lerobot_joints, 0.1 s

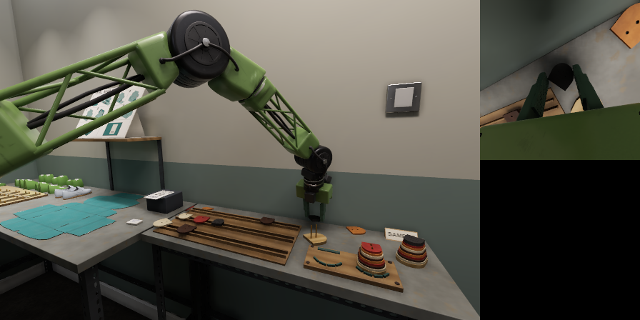R joints 3 56 73 13 37 -29, 1107 -17 34, 26 13 -96, 29 -96 -5, 44. Torso joints 592. Base. Camera 461 -479 357, 56 81 -14, 82 -57 -2
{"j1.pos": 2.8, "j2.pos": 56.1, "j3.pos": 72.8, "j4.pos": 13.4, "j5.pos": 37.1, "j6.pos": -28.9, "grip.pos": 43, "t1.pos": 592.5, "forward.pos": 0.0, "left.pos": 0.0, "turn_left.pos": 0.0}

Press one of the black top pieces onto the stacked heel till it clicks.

{"j1.pos": 3.7, "j2.pos": 55.3, "j3.pos": 72.6, "j4.pos": 6.7, "j5.pos": 40.3, "j6.pos": -8.6, "grip.pos": 34, "t1.pos": 592.4, "forward.pos": 0.1, "left.pos": 0.0, "turn_left.pos": 0.0}
